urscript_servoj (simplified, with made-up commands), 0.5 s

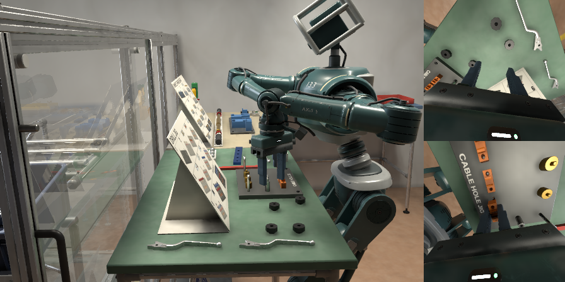R joints 100 1 -101 122 -87 76 29, 229 50 63, 0 1 -100, 100 1 0, 15. L joints 84 97 -74 127 96 -97 -21, 297 403 133, 0 0 -100, 79 61 0, 56. Torso joints 369. Base. Camera 427 1428 493, 3 -97 -24, -100 -2 -4
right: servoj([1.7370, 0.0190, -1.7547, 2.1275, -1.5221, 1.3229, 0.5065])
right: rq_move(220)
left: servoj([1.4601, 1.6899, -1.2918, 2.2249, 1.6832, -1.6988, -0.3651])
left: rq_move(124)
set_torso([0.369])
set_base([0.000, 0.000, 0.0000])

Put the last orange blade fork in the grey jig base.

right: servoj([1.7311, 0.0205, -1.7620, 2.1261, -1.5306, 1.3180, 0.5071])
right: rq_move(255)
